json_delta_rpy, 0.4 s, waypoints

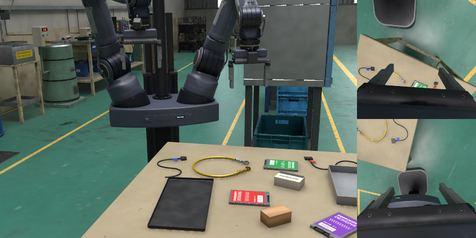R 366 -87 1071, 0 0 -100, 0 -100 0, 110. L 404 280 995, 0 0 -100, 0 100 0, 110. Base. Camera 1716 -96 1249, -96 9 -27, 10 99 -3

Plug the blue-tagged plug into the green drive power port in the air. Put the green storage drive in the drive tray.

{"right": {"position": {"x": 0.2, "y": 1.7, "z": 0.0}}, "left": {"position": {"x": 0.2, "y": 1.6, "z": -0.6}}, "base": {"forward": 8.5, "left": 106.2, "turn_left": -7.8}}
